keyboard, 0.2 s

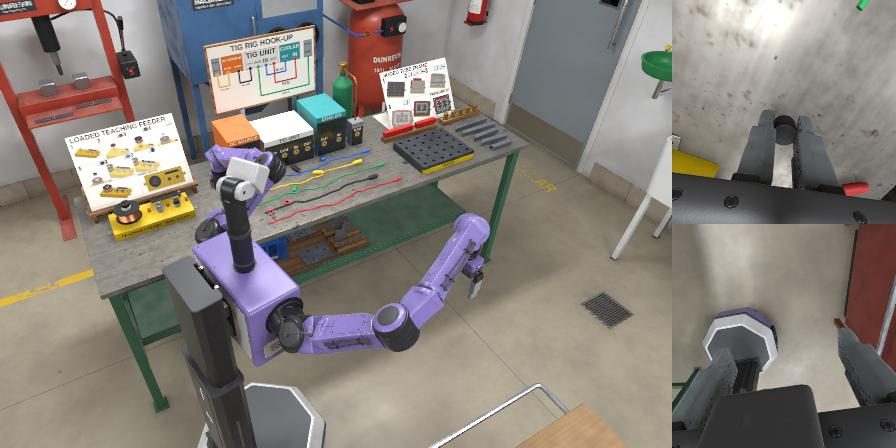R 359 1074 981, 0 100 0, 62 0 -79, 94. L -449 1275 1625, 1 100 0, 71 -1 -71, 20. Base. Camera 2197, 0 65 76, 100 0 0

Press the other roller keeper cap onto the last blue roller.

L> a47 r12 s7 x20
